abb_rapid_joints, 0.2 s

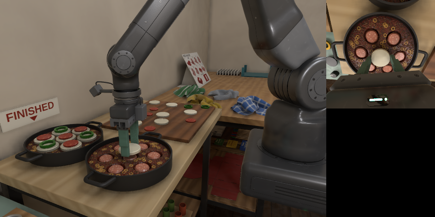R joints -33 39 102 0 39 21, 445 175 61, 0 0 -100, 21 -98 0, 56. Torso joints 508. Base. Camera 140 616 320, 41 -87 -29, -91 -42 -1
MoveAbsJ [-33.3,38.6,102.3,0.2,39.2,21.0], vmax, fine, tool0;
g_MoveTo 56.2;
Set_torso [508.2];
Set_base [0.0,0.0,0.0];

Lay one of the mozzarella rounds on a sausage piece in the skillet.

MoveAbsJ [-33.3,39.6,102.3,0.2,38.3,21.1], vmax, fine, tool0;
g_MoveTo 55.7;
Set_base [-0.1,0.1,0.0];
